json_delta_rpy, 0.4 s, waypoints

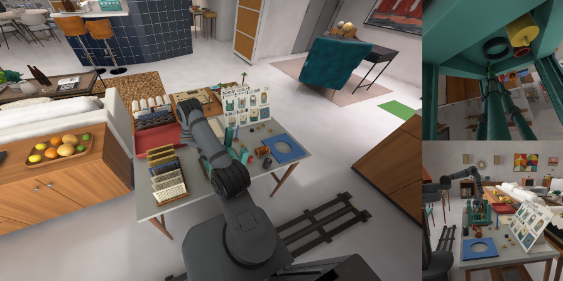R 479 -161 85, -30 -71 -63, 92 -5 -38, 25. Base. Camera 13 139 853, 62 -25 -74, -37 -93 0

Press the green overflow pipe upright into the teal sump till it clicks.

{"arm": {"position": {"x": 0.0, "y": 0.0, "z": -10.0}, "rotation": {"roll": -0.2, "pitch": 0.1, "yaw": 0.0}, "grip": 0.15}}
